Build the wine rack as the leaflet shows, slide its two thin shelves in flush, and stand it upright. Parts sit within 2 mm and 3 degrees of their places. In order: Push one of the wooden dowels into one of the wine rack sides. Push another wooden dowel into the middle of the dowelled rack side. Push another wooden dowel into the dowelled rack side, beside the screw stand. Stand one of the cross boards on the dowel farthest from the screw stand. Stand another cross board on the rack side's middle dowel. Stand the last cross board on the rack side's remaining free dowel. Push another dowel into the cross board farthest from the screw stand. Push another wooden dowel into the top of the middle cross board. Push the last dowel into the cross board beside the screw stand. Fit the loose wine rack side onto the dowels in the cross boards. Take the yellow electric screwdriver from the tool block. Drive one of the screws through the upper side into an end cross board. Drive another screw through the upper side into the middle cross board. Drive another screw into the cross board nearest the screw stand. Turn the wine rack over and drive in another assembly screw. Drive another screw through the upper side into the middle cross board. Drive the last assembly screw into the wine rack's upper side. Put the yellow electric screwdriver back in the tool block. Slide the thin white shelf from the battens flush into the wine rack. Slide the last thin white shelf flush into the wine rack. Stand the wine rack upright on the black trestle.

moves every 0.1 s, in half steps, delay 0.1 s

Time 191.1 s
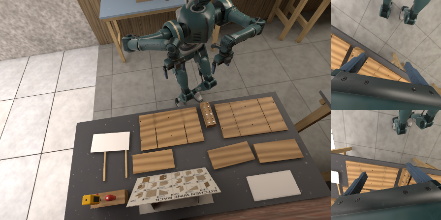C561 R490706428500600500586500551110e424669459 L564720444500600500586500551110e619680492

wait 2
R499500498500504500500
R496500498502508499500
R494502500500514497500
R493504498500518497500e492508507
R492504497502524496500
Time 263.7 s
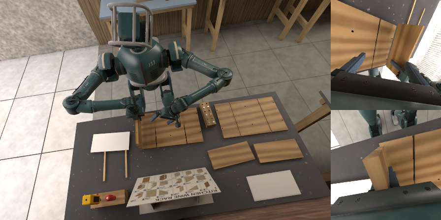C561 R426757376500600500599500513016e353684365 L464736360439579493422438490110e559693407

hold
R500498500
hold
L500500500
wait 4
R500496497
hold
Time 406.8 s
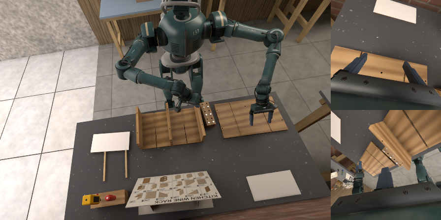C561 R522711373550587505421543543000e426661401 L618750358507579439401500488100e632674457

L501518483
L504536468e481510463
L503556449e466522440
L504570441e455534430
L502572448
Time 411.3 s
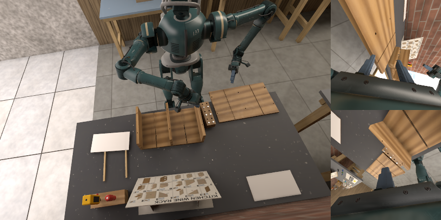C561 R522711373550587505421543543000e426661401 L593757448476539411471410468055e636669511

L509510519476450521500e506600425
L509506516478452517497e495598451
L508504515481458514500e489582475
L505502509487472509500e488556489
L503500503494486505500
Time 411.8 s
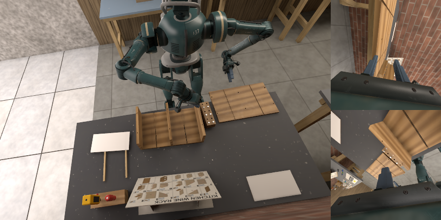C561 R522711373550587505421543543000e426661401 L594760453509520402499402480045e637692496

hold
hold
hold
hold
L499518490493500498500
L498538480485500498500e485552489
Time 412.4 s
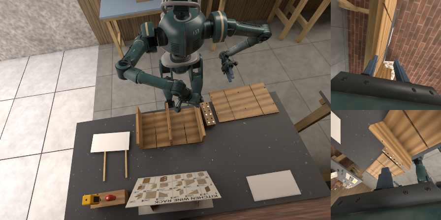C561 R522711373550587505421543543000e426661401 L595760453514517403502401483045e636695495

L498556467478500496500
L500562460476498497500
L504546446483498499500
L508520437493500498500
L512504431499500498500
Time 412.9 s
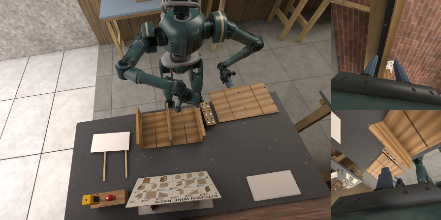C561 R522711373550587505421543543000e426661401 L595772443515500401500400500045e630711490

L510500433
L510498433
L510498435
L508500448e501496480
L504500465e500496482
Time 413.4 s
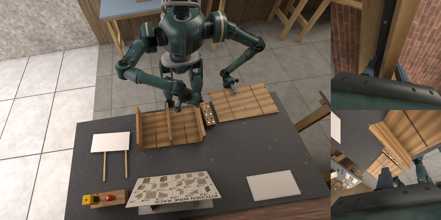C561 R522711373550587505421543543000e426661401 L598773426515499401499400500045e630710486

L503500479
L504500483
L504500483
hold
hold
L504498483497498500460
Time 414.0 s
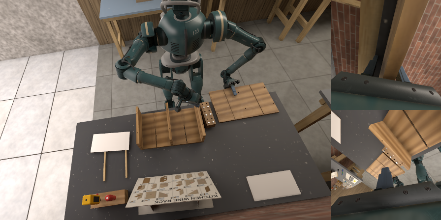C561 R522711373550587505421543543000e426661401 L598773424514501401500400499044e630709484

L504498483497498500460
L504498483497498500460
L504490483494498500465
hold
hold
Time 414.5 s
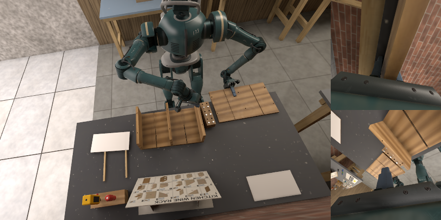C561 R522711373550587505421543543000e426661401 L598773424514501401500400498017e631709484

hold
hold
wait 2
L503490482
L504476480500500497500
L503446473502500485500
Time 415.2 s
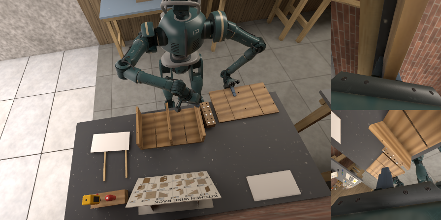C561 R522711373550587505421543543000e426661401 L598773424514500401499400500016e630710484

L504414462502500469500
L506392449496502450500
L506390452493504440500
L504404465498504443500
L504404465497502445500
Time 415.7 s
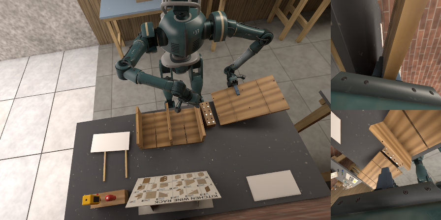C561 R522711372550587505421543543000e426661401 L599754415513504401468406492016e636696488

L502414463497502445500
R498500501 L502422463497502445500
L502432466498502446500
L504436468495502446500
L503446470495502446500
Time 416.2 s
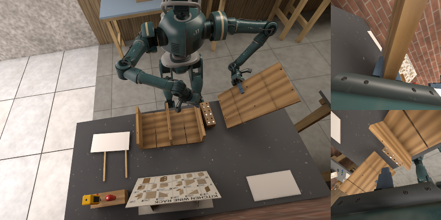C561 R523711372550587505421543543000e426661401 L600736406512504401428432489016e638684493

L500456473497502445500
L499462477498502446500
L498464480498502446500
L500466482498500446500
L498468483498500446500
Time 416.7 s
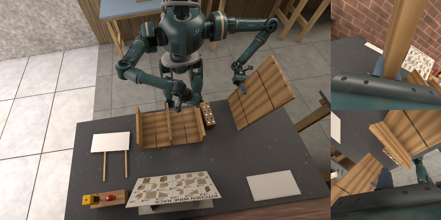C561 R523711372550587505421543543000e426661401 L600727399510503401404475489016e639681495

L498472486496502447500
L498478491496502447500
L498482494496500447500
L497486497498500449500
L496486498498500449500
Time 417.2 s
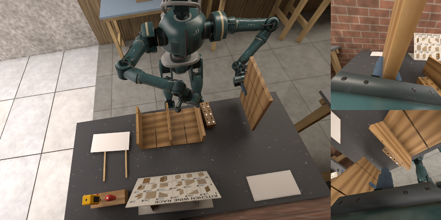C561 R523711372550587505421543543000e426661401 L600723396510503401403523490016e639680495

L496486498498500449500
L495488497498500449500
L495490497498502449500
L496492498495502451500
L496494498493500453500
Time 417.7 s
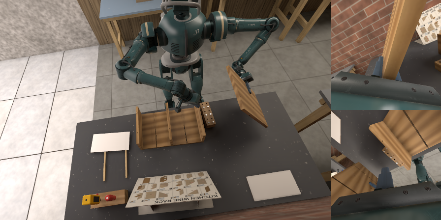C561 R523711372550587505421543543000e426661401 L599722396510503401426567494016e639680494

L496496495495498451500
L496498495497498452500
L496498493496500453500
L496500490496502453500
L497506487496500453500
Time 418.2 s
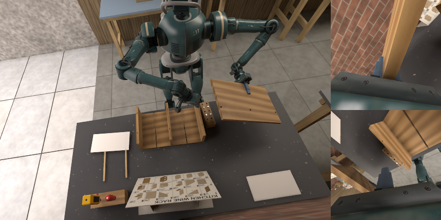C561 R523711372550587505421543543000e426661401 L599723395510500401459591496016e639682492

L497510484497500454500e500512473
L495518483497500463500e500516473
L497520481493500474500e499518474
L498512491492500488500e498516483
L499500498
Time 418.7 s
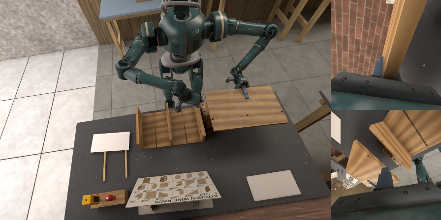C561 R523711372550587505421543543000e426661401 L598730390509500400499600500016e638686487

hold
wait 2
L499492498493500501500
B500499500
B500497500
B500494500
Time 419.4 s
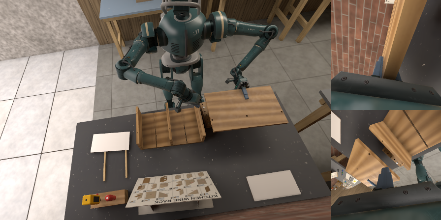C561 R523711372550587505421543543000e426661401 L598730390509500400500600500016e638687486

B500491500
B500488500
B499484500
B499481500
B499479500
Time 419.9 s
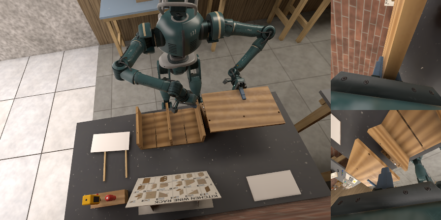C561 R518711372550587505421543543000e421661400 L593730390509500400500600500016e633687486

B499477500
B499474500
B499471500
B499468500
B499466500
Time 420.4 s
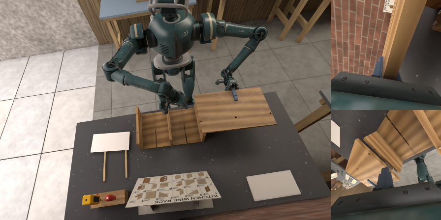C561 R505711371550587505421543543000e408661399 L580730388509500400500600500016e620687484

B499465500
B499464500
B499462500
B499461500
B498460500
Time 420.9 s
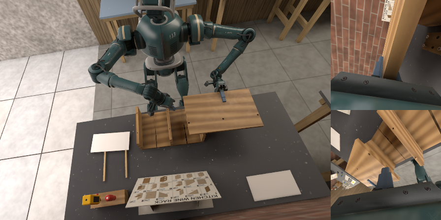C561 R486711369550587505421543543000e390661397 L562730386509500400500600500016e602687482

B498459500
B499459500
B499459500
B499459500
B498458500
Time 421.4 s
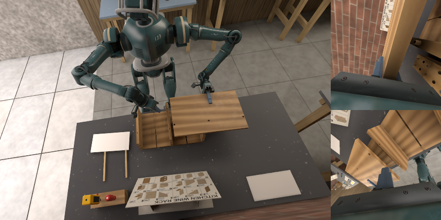C561 R465711366550587505421543543000e369661395 L540730384509500400500600500016e581687480

B498459500
B499460500
B499462500
B499463500
B499465500
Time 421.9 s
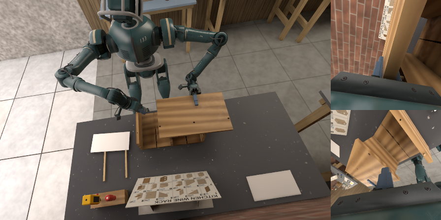C561 R444711364550587505421543543000e348661393 L519730382509500400500600500016e560687478

B499466500
B499468500
B499470500
B499472500
B499475500
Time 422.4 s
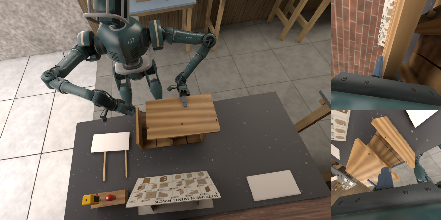C561 R427711363550587505421543543000e330661391 L502730380509500400500600500016e542687476

B499477500
B499480500
B499483500
B500487500
B500490500
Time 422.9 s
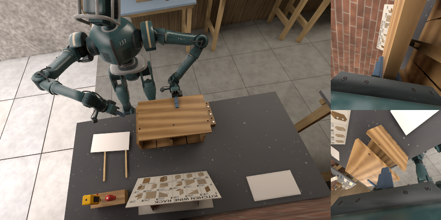C561 R415711362550587505421543543000e319661390 L491730379509500400500600500016e531687475

B500492500
hold
hold
hold
L494502502
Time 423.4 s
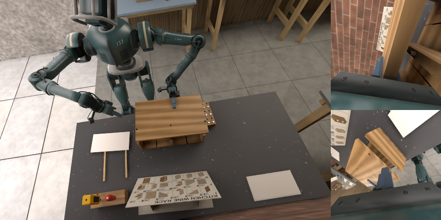C561 R412711361550587505421543543000e316661390 L487730379509500400500600500016e528687475

L484508503
L481514503494500500500
L486512502
L493512501
L496510501
